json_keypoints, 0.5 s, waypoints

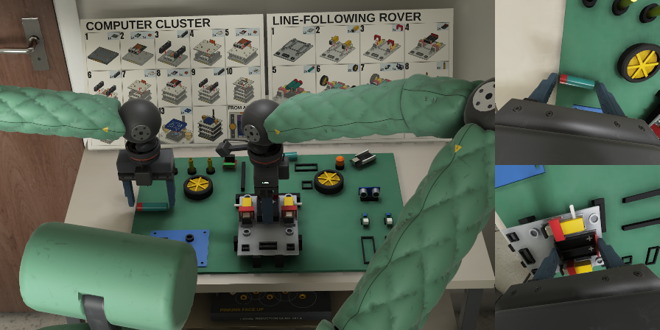R 662 -80 57, 0 0 -100, 98 20 0, 71. L 659 171 35, 0 0 -100, 17 -99 0, 75. Camera -556 -355 1190, 75 19 -64, 21 -98 -4
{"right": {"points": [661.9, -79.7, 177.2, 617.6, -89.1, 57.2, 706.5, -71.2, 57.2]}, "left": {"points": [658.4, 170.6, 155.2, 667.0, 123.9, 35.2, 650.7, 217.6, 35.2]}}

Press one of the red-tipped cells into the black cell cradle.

{"right": {"points": [661.3, -80.0, 176.8, 609.6, -91.1, 56.9, 713.1, -70.3, 56.7]}, "left": {"points": [658.6, 170.9, 154.5, 665.3, 134.7, 34.5, 652.6, 207.3, 34.5]}}
